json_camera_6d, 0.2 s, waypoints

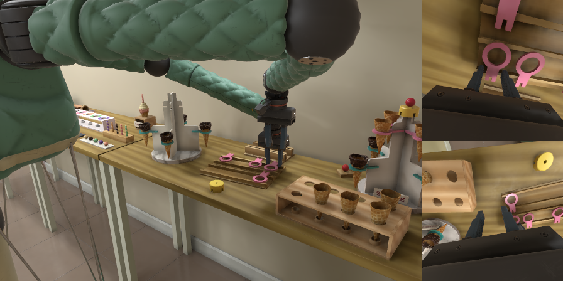R 210 10 1056, 4 94 33, -85 -14 51, 38. L 251 86 1288, 12 89 44, -83 -15 53, 39. Base. Camera 555, -4 -94 -33
{"right": {"position": [0.210, 0.010, 1.056], "rotation": [-0.524, 0.306, -0.795, -0.851, -0.139, 0.507], "gripper": 0.038}, "left": {"position": [0.251, 0.086, 1.288], "rotation": [-0.539, 0.427, -0.726, -0.834, -0.148, 0.532], "gripper": 0.039}, "base": [0.000, 0.000, 0.000]}

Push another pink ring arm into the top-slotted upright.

{"right": {"position": [0.210, 0.010, 1.056], "rotation": [-0.524, 0.305, -0.795, -0.851, -0.139, 0.507], "gripper": 0.038}, "left": {"position": [0.250, 0.086, 1.288], "rotation": [-0.539, 0.427, -0.726, -0.834, -0.149, 0.532], "gripper": 0.000}, "base": [0.000, 0.000, 0.000]}
